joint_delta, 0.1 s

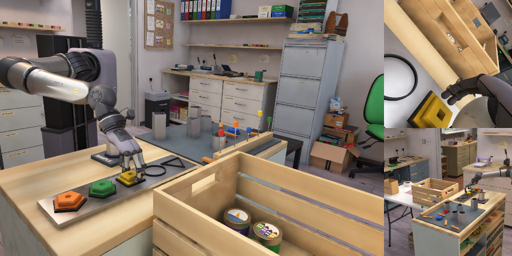R joints 126 88 46 92 -111 -50 38, 494 -478 34, 1 0 -100, 91 -42 1, 47, tips 13 9 104, 20 68 105, 5 70 106, -8 34 54. Torso joints 736. Base. Camera 810 -1016 340, -28 92 -28, 95 30 5

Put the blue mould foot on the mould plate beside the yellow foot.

R526501521511515457478499t499501500i500500500m500499500r500500501 B500500500
